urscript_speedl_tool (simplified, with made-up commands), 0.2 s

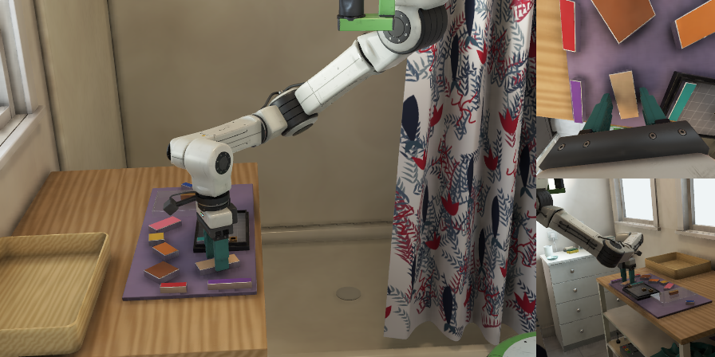R -135 758 1378, 0 100 0, -38 0 92, 49. Base. Camera 792, -1 39 92, 100 4 0

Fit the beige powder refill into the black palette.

speedl(in_tool([0.000, 0.000, 0.003, 0.00, 0.00, 0.00]), a=5)
rq_move(138)
set_base([0.000, 0.000, 0.00])
